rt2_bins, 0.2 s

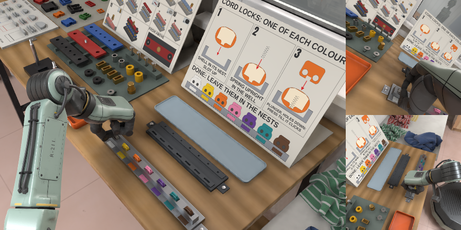R 627 187 36, 0 0 -100, 88 -47 0, 0, tips 22 48 129, 25 65 131, 8 54 76, -13 51 68. Base. Camera 162 -255 713, 62 36 -70, 49 -87 -1

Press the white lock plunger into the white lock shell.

0 128 128 128 128 128 128 254 128 127 128 128 128 128 128 128 128 128 128 128 128 128 128
